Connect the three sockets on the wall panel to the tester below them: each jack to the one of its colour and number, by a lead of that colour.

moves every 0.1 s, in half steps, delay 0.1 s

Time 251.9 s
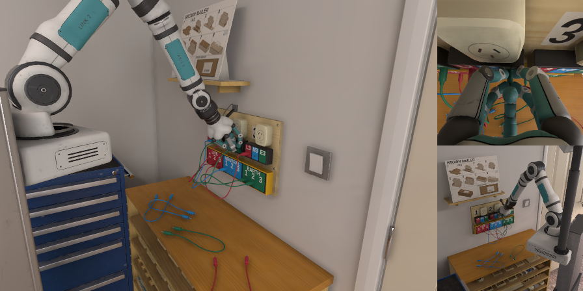C515 R515571509551578536481551416019t500482647i517494647m500514644r512483593l487504644e436440446

R523494513m499489495l511498495
R521498511i502497501
R512502505
R502504500
R496504496
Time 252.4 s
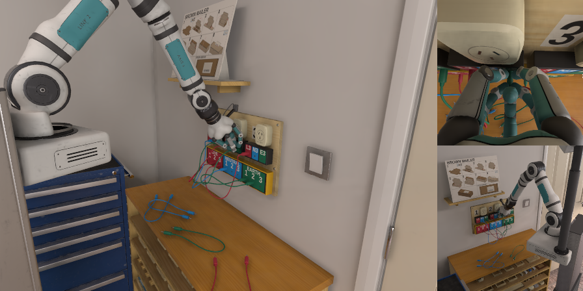C515 R515571509551578536481551416019t500482647i517494646m500514644r512483593l486504644e437441447

R494502494i500501500l510500495
R496498494m496493495l508502496
R498498496l506504496
Rm494494495
Rm493494495
Rm504506500l493498500
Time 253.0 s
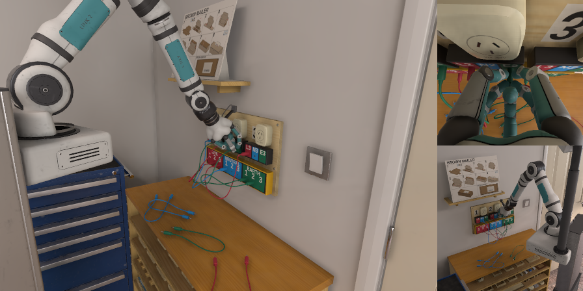C515 R514571508552577536482552416017t500482647i518495647m503510644r512483593l489500644e436440446

Rm506507500l491497500
Rm506507500l491497500
Rm506505501l494496501
Rm503500502l500497502
Rm501497503l503498503
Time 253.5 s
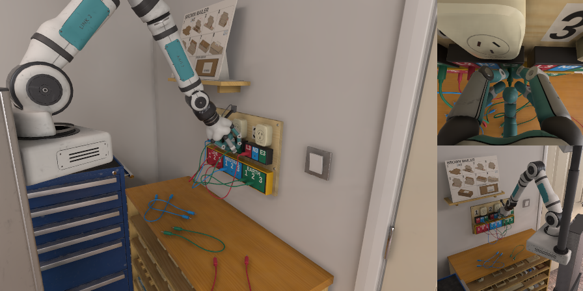C515 R514571508552577536482552416022t500482647i517495647m508517643r512483593l481497644e436440446

Rm499496502
Rm499497501l503500501
hold
hold
R496494494l501500500
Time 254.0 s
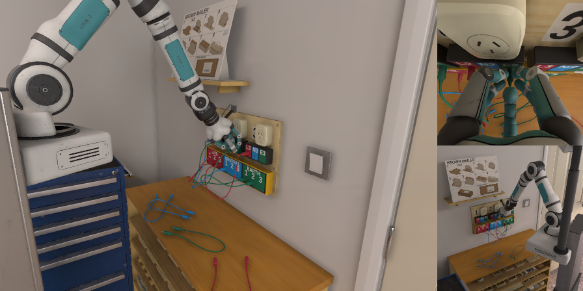C515 R514571508552577536482552416021t500482647i517495647m509514646r512483593l484495647e436440446

R490490493
R483484489
R479478485
R473470480500498504500
R468466476501496508500
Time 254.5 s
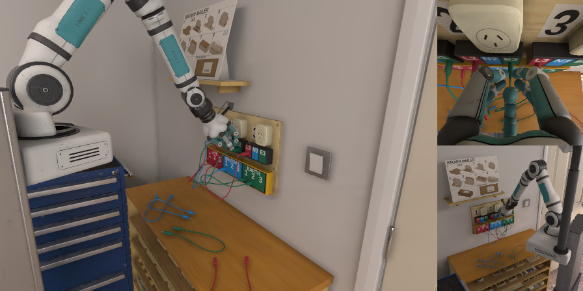C515 R510568506552577536482552416021t500482647i517495647m509514646r512483593l484495647e433437444

R470466476499494510500
R473470480495494510500
R477474483493492508500
R479480485488492505500
R477488483484486499500
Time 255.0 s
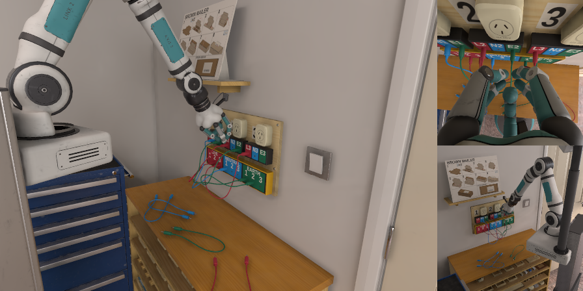C515 R502560500543583536483547413021t500482647i517495647m509514646r512483593l484495647e425431436

R473496480482478493500
R469506478483468485500
R464516476485460483500
R468522476489460487500
R473524478494462492500
